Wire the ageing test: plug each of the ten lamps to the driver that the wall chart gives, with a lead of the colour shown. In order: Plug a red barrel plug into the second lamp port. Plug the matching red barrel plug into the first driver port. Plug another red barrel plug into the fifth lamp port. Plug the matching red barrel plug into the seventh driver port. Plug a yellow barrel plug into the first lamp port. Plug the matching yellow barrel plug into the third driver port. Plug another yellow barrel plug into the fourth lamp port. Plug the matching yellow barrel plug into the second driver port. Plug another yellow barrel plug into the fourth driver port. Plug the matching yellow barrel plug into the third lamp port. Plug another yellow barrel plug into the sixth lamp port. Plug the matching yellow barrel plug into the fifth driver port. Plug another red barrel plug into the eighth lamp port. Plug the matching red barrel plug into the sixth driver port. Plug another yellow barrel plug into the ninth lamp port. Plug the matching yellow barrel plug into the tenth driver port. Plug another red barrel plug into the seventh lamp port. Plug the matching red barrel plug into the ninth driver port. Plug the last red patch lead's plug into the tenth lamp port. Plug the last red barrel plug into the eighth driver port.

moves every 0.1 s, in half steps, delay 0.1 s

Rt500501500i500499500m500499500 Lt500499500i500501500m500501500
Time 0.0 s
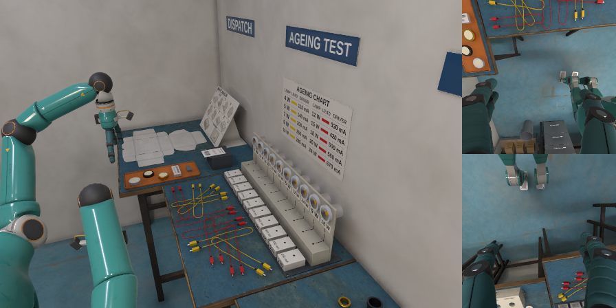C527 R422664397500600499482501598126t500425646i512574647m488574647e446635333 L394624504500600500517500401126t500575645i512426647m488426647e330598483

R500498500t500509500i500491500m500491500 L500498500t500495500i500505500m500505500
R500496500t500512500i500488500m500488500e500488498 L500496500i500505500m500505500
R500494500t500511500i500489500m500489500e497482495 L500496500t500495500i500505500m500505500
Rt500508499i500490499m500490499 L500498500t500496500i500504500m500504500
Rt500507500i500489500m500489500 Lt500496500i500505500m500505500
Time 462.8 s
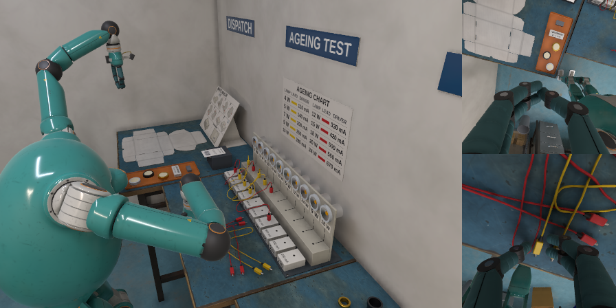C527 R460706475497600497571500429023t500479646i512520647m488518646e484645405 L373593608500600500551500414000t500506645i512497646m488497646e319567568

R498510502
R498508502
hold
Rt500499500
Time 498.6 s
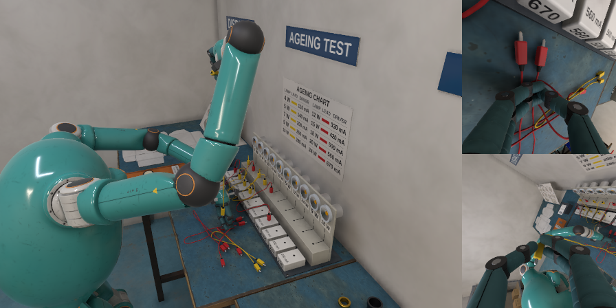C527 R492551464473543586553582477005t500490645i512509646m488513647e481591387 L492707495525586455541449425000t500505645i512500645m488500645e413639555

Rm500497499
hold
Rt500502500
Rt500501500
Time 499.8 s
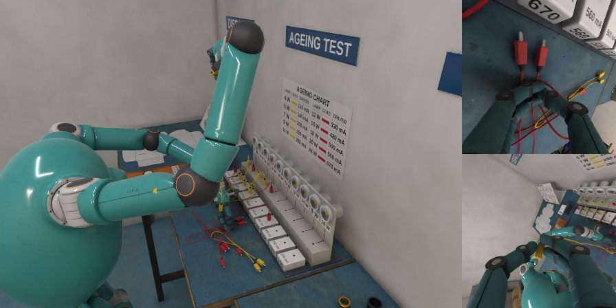C527 R492551464473543586553582477005t500489645i512509646m488513647e481591387 L492707495525586455541449425000t500505645i512500645m488500645e413639555

Rt500502499
hold
hold
hold
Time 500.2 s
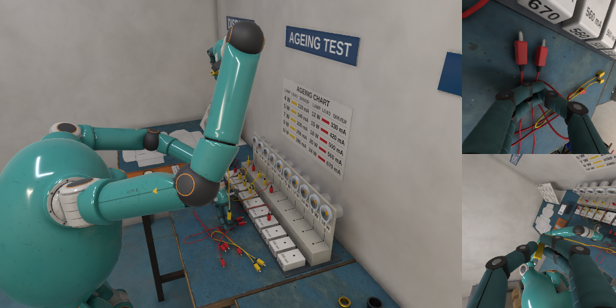C527 R492551464473543586553582477005t500489645i512509646m488513647e481591387 L492707495525586455541449425000t500505645i512500645m488500645e413639555

hold
Rt500501500
hold
hold
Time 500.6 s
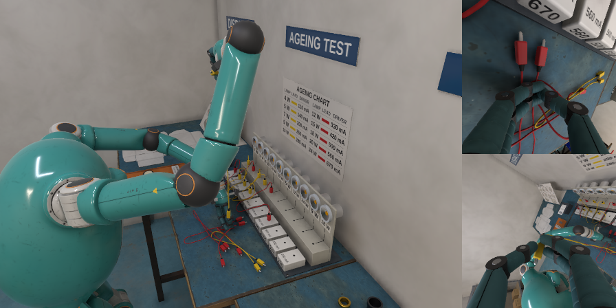C527 R492551464473543586553582477005t500489645i512509646m488513647e481591387 L492707495525586455541449425000t500505645i512500645m488500645e413639555

hold
hold
hold
hold
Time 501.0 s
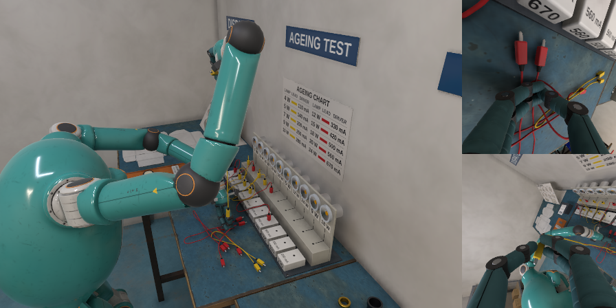C527 R492551464473543586553582477005t500489646i512509646m488513647e481591387 L492707495525586455541449425000t500505645i512500645m488500645e413639555

hold
hold
hold
hold
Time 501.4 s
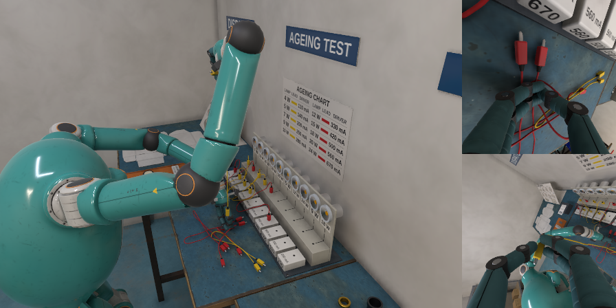C527 R492551464473543586553582477005t500489646i512509646m488513647e481591387 L492707495525586455541449425000t500505645i512500645m488500645e413639555

hold
hold
hold
hold
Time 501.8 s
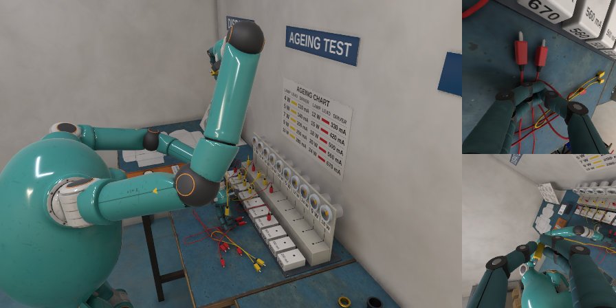C527 R492551464473543586553582477005t500489646i512509646m488513647e481591387 L492707495525586455541449425000t500505645i512500645m488500645e413639555

hold
hold
hold
hold
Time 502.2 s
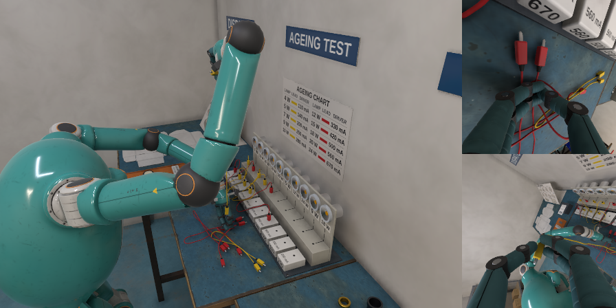C527 R492551464473543586553582477005t500489646i512509646m488513647e481591387 L492707495525586455541449425000t500505645i512500645m488500645e413639555

hold
hold
hold
hold
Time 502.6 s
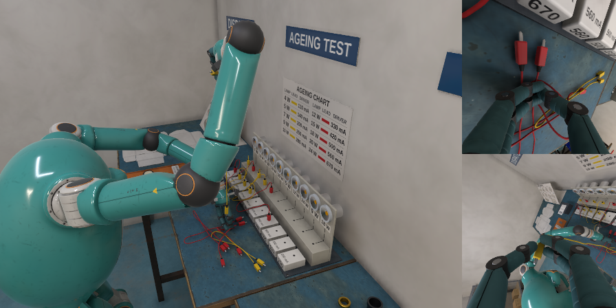C527 R492551464473543586553582477005t500489646i512509646m488513647e481591387 L492707495525586455541449425000t500505645i512500645m488500645e413639555

hold
hold
hold
hold
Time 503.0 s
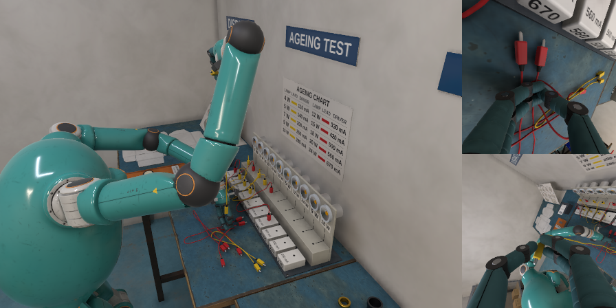C527 R492551464473543586553582477005t500489646i512509646m488513647e481591387 L492707495525586455541449425000t500505645i512500645m488500645e413639555

hold
hold
hold
hold
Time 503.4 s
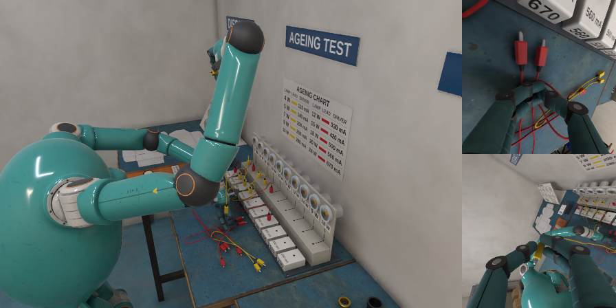C527 R492551464473543586553582477005t500489646i512509646m488513647e481591387 L492707495525586455541449425000t500505645i512500645m488500645e413639555

hold
hold
hold
hold
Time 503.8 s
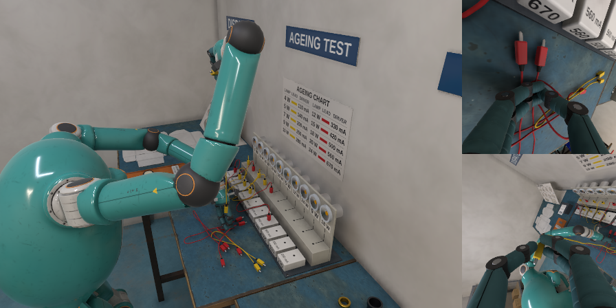C527 R492551464473543586553582477005t500489646i512509646m488513647e481591387 L492707495525586455541449425000t500505645i512500645m488500645e413639555

hold
hold
hold
hold
hold
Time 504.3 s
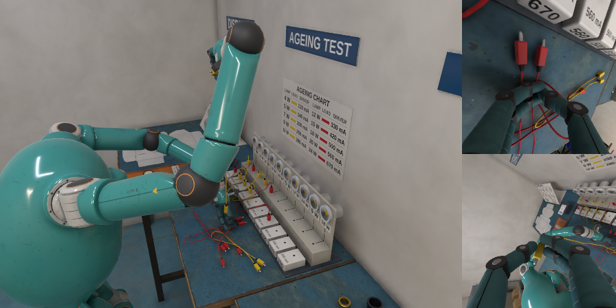C527 R492551464473543586553582477005t500489646i512509646m488513647e481591387 L492707495525586455541449425000t500505645i512500645m488500645e413639555

hold
hold
hold
hold
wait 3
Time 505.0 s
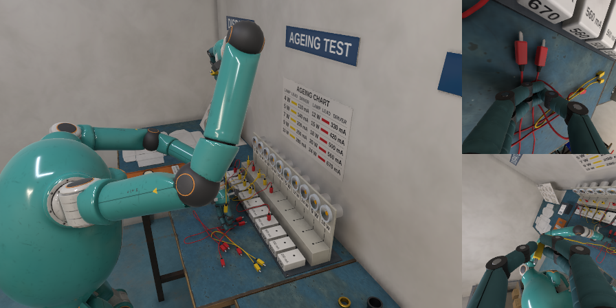C527 R492551464473543586553582477005t500489646i512509646m488513647e481591387 L492707495525586455541449425000t500505645i512500645m488500645e413639555

hold
hold
hold
hold
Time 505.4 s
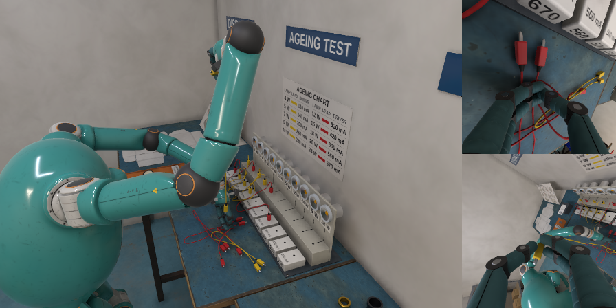C527 R492551464473543586553582477005t500489646i512509646m488513647e481591387 L492707495525586455541449425000t500505645i512500645m488500645e413639555

hold
hold
hold
hold
hold
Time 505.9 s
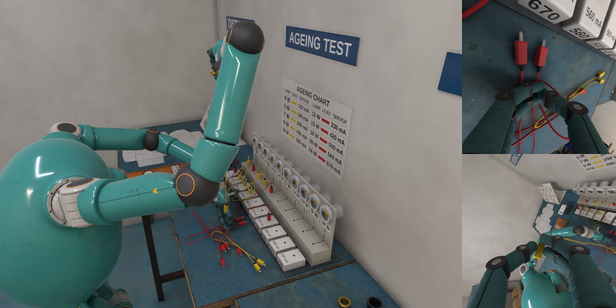C527 R492551464473543586553582477005t500489646i512509646m488513647e481591387 L492707495525586455541449425000t500505645i512500645m488500645e413639555

hold
hold
hold
hold
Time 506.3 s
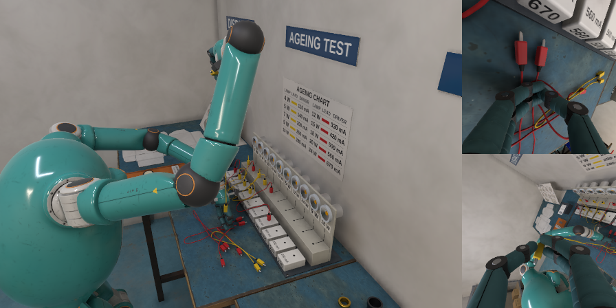C527 R492551464473543586553582477005t500489646i512509646m488513647e481591387 L492707495525586455541449425000t500505645i512500645m488500645e413639555

hold
hold
hold
hold
hold
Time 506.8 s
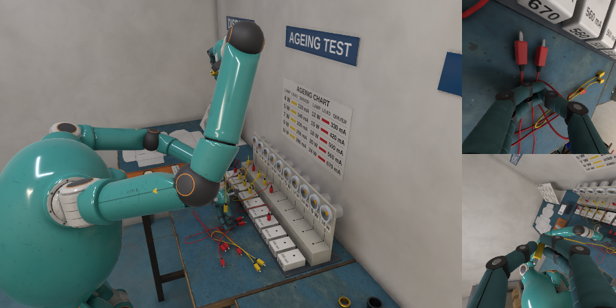C527 R492551464473543586553582477005t500489646i512509646m488513647e481591387 L492707495525586455541449425000t500505645i512500645m488500645e413639555

hold
hold
hold
hold
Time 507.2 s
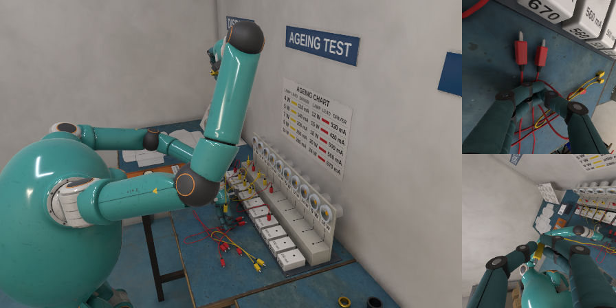C527 R492551464473543586553582477005t500489646i512509646m488513647e481591387 L492707495525586455541449425000t500505645i512500645m488500645e413639555

hold
hold
hold
hold
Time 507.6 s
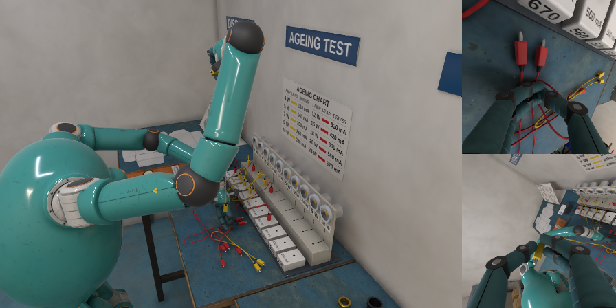C527 R492551464473543586553582477005t500489646i512509646m488513647e481591387 L492707495525586455541449425000t500505645i512500645m488500645e413639555

hold
hold
hold
hold
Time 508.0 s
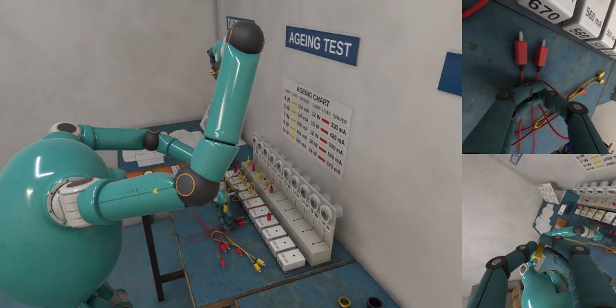C527 R492551464473543586553582477005t500489646i512509646m488513647e481591387 L492707495525586455541449425000t500505645i512500645m488500645e413639555

hold
hold
hold
hold
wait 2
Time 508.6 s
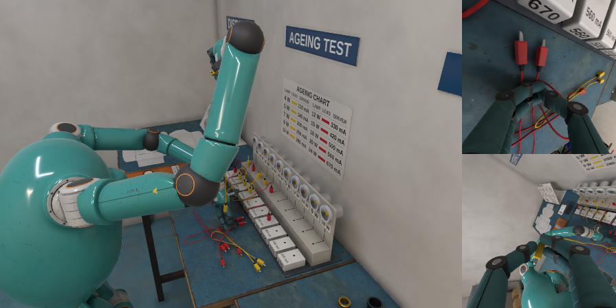C527 R492551464473543586553582477005t500489646i512509646m488513647e481591387 L492707495525586455541449425000t500505645i512500645m488500645e413639555

hold
hold
hold
hold
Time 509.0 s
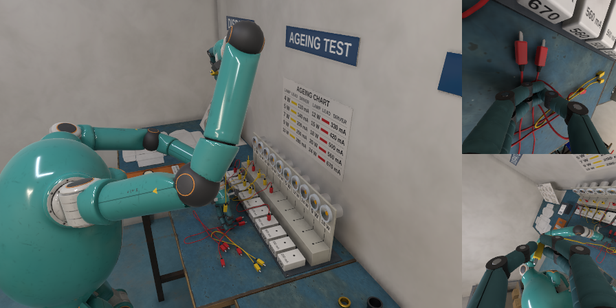C527 R492551464473543586553582477005t500489646i512509646m488513647e481591387 L492707495525586455541449425000t500505645i512500645m488500645e413639555

hold
hold
hold
hold
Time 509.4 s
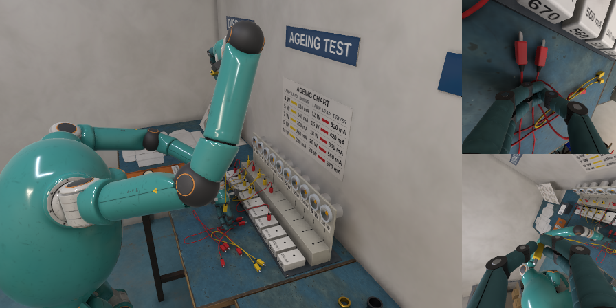C527 R492551464473543586553582477005t500489646i512509646m488513647e481591387 L492707495525586455541449425000t500505645i512500645m488500645e413639555

hold
hold
hold
hold
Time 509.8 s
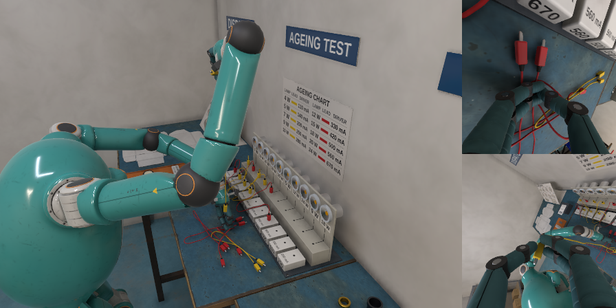C527 R492551464473543586553582477005t500489646i512509646m488513647e481591387 L492707495525586455541449425000t500505645i512500645m488500645e413639555

hold
hold
hold
hold
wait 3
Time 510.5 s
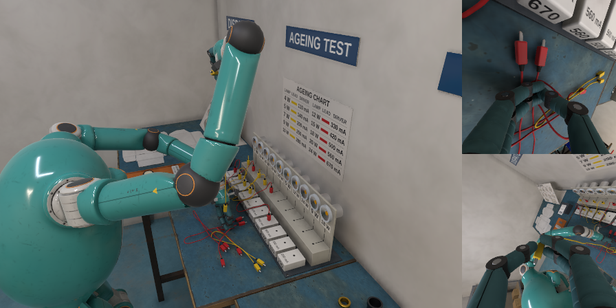C527 R492551464473543586553582477005t500489646i512509646m488513647e481591387 L492707495525586455541449425000t500505645i512500645m488500645e413639555

hold
hold
hold
hold
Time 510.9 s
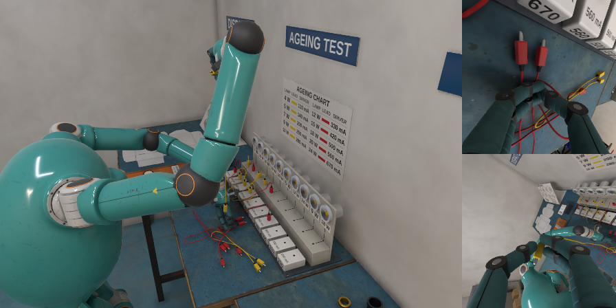C527 R492551464473543586553582477005t500489646i512509646m488513647e481591387 L492707495525586455541449425000t500505645i512500645m488500645e413639555

hold
hold
hold
hold
hold
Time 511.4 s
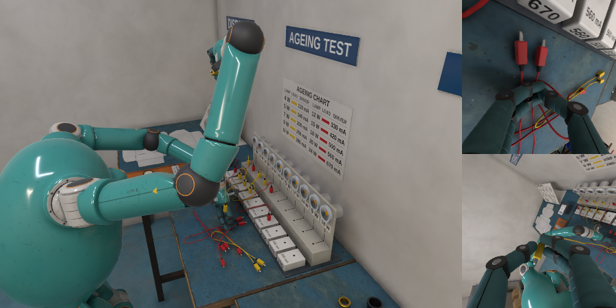C527 R492551464473543586553582477005t500489646i512509646m488513647e481591387 L492707495525586455541449425000t500505645i512500645m488500645e413639555

hold
hold
hold
hold
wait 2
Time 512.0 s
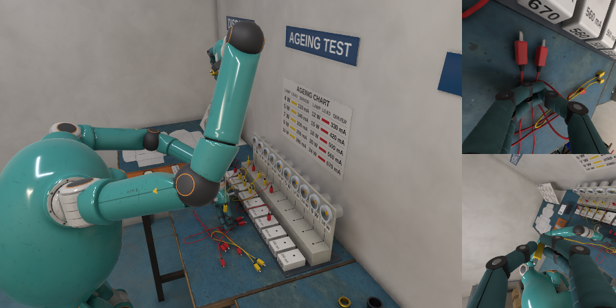C527 R492551464473543586553582477005t500489646i512509646m488513647e481591387 L492707495525586455541449425000t500505645i512500645m488500645e413639555

hold
hold
hold
hold
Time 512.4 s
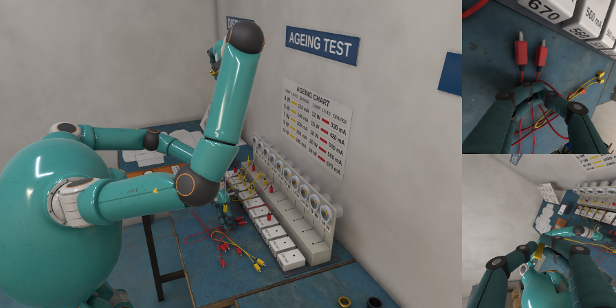C527 R492551464473543586553582477005t500489646i512509646m488513647e481591387 L492707495525586455541449425000t500505645i512500645m488500645e413639555

hold
hold
hold
hold
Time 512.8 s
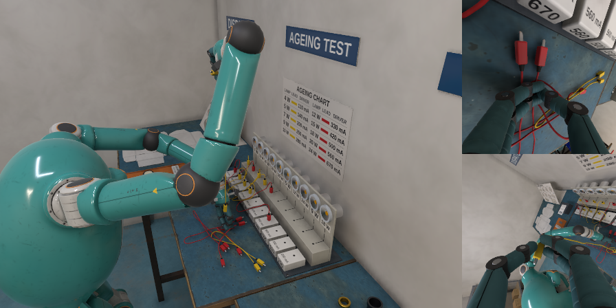C527 R492551464473543586553582477005t500489646i512509646m488513647e481591387 L492707495525586455541449425000t500505645i512500645m488500645e413639555

hold
hold
hold
hold
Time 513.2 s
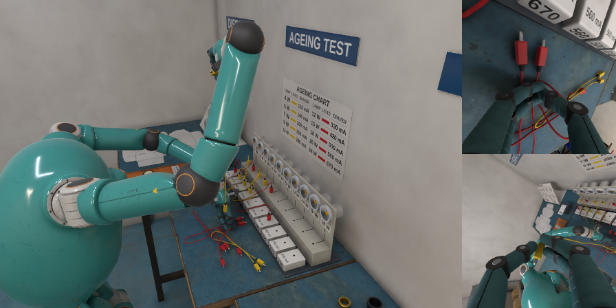C527 R492551464473543586553582477005t500489646i512509646m488513647e481591387 L492707495525586455541449425000t500505645i512500645m488500645e413639555

hold
hold
hold
hold
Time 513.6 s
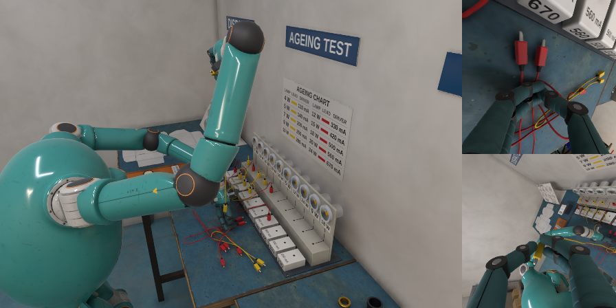C527 R492551464473543586553582477005t500489646i512509646m488513647e481591387 L492707495525586455541449425000t500505645i512500645m488500645e413639555

hold
hold
hold
hold
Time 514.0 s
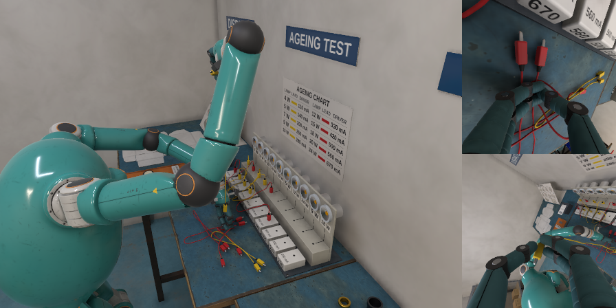C527 R492551464473543586553582477005t500489646i512509646m488513647e481591387 L492707495525586455541449425000t500505645i512500645m488500645e413639555

hold
hold
hold
hold
hold
